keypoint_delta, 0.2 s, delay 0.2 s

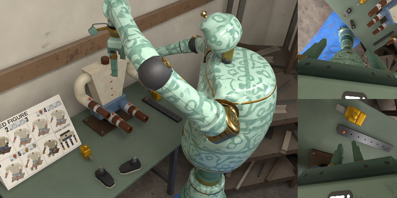R 25 1133 1602, 2 100 -5, 99 -2 -16, 25. L -94 612 991, 0 100 0, 17 0 99, 110. Base. Camera 1268, 1 61 79, 100 -2 0

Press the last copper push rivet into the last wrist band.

R491573504495500515494502509 L500500500 B500500500
